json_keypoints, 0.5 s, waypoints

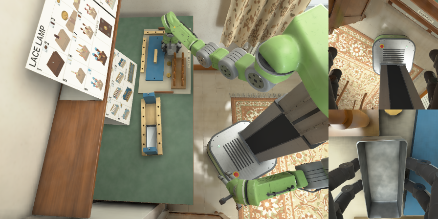R 213 -770 47, 1 0 -100, 87 -49 1, 56, tips 19 -37 146, 18 36 146, -18 36 146, -18 -36 146. L 373 118 177, 0 0 -100, 0 -100 0, 126, tips 18 74 147, 18 -74 147, -18 -74 147, -18 74 147. Base. Camera 559 -8 1213, -9 -33 -94, -88 46 -8
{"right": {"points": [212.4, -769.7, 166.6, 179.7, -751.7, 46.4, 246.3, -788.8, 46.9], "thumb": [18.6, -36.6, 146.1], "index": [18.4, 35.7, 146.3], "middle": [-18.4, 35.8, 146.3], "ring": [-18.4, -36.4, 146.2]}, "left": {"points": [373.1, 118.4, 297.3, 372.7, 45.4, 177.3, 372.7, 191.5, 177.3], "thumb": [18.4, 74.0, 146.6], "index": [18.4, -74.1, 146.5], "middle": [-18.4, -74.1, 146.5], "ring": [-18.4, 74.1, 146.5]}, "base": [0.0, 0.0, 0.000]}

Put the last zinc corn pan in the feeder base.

{"right": {"points": [236.7, -769.9, 225.7, 210.7, -758.3, 105.1, 264.4, -787.4, 106.2], "thumb": [18.6, -21.5, 143.0], "index": [18.4, 12.1, 141.1], "middle": [-18.4, 12.2, 141.2], "ring": [-18.4, -11.7, 140.5]}, "left": {"points": [372.8, 118.5, 297.3, 372.5, 45.4, 177.4, 372.6, 191.5, 177.3]}, "base": [-0.1, 0.0, 0.000]}
